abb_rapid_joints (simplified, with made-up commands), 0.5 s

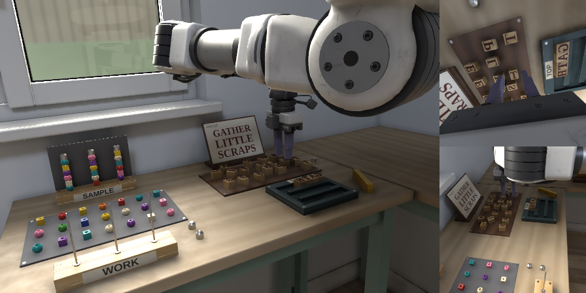R joints 3 95 101 93 85 79 18, 605 -405 59, -1 1 -100, -93 37 1, 37. Torso joints 633. Base. Camera 129 339 336, 67 -69 -27, -72 -69 -6
MoveAbsJ [2.6,94.9,101.3,92.6,85.1,78.9,17.8], v10, fine, tool0;
g_MoveTo 36.8;
Set_torso [633.3];
Set_base [0.0,0.0,0.0];

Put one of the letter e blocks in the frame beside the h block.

MoveAbsJ [13.8,91.1,101.6,66.6,84.1,80.2,32.7], v300, fine, tool0;
Set_base [-0.2,0.0,0.0];
